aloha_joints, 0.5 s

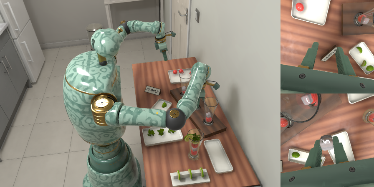R joints 98 23 -76 83 138 -132 -67, 537 -113 202, -5 1 -100, -9 -100 0, 24. L joints 115 69 -88 119 134 -117 -91, 448 319 242, 18 0 -98, -1 -100 0, 38. Torso joints 286. Base. Camera 228 -1043 1083, 2 77 -64, 99 -9 -8
[2.004, 1.204, -1.529, 2.083, 2.339, -2.035, -1.585, 0.35, 1.717, 0.410, -1.327, 1.446, 2.409, -2.295, -1.174, 0.22, 0.286, 0.000, 0.000, 0.000]

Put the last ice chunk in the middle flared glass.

[2.004, 1.205, -1.528, 2.084, 2.338, -2.034, -1.586, 0.35, 1.738, 0.046, -1.245, 1.160, 2.214, -2.292, -1.411, 0.20, 0.286, 0.000, 0.000, 0.000]
